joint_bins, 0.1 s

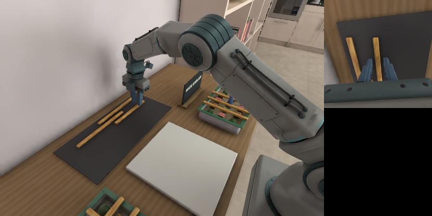R joints 2 56 -23 66 22 62 -113, 692 -157 41, 0 0 -100, -100 5 0, 24. Torso joints 544. Base. Camera 278 387 537, 37 -70 -62, -87 -49 4

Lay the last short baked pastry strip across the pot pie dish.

128 130 129 128 128 126 128 56 128 128 128 128
